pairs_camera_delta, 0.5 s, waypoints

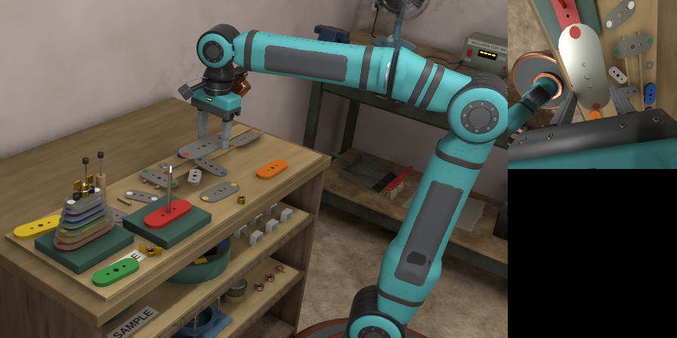R -95 -70 1411, -10 87 48, -78 -36 50, 58. Camera 772, 10 -88 -47

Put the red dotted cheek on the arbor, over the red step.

position x=-61 y=+31 z=-115 rotation rx=-0.2 ry=-2.9 rz=-1.4 grip=-8
